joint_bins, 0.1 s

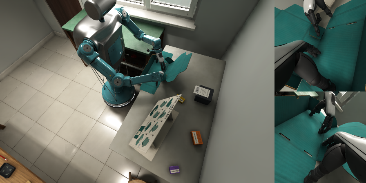R joints 58 8 -42 61 68 -72 -58, 563 -12 810, 4 6 -100, 8 99 7, 72, tips 15 -12 123, 15 107 123, 6 43 74. L joints 27 26 -26 107 36 -71 -4, 501 156 796, 2 -1 -100, -80 59 -3, 95, tips 15 8 123, 21 -102 125, 4 -102 125. Torso joints 272. Base. Camera 744 -709 1805, -27 44 -86, 90 44 -6

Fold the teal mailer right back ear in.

128 128 128 128 128 128 128 193 128 128 128 128 128 128 128 128 128 128 128 128 128 128 128 128 215 128 128 128 128 128 128 128 128 128 128 128 128 128
